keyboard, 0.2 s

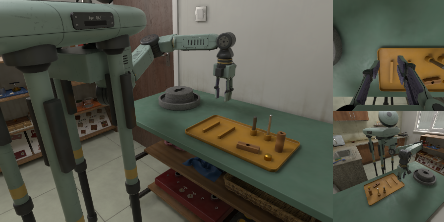R 249 341 973, 0 100 0, 68 0 -73, 45. Base. Camera 474, -1 39 92, 100 4 0

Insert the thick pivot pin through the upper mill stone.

> d26 r3 s38 x2
